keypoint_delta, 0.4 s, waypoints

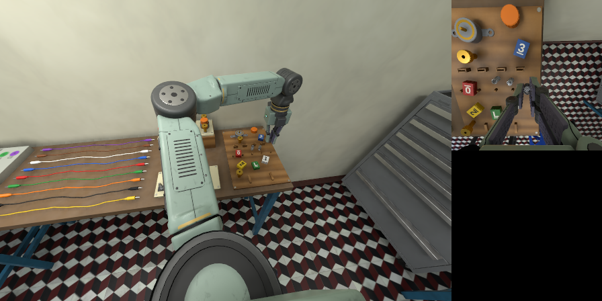R 197 450 494, 0 100 1, 99 0 12, 10. Base. Head -7 47. Camera 516, 0 73 68, 100 0 0

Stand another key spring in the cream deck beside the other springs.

R435481467505501505496501490 B500500500 E500499
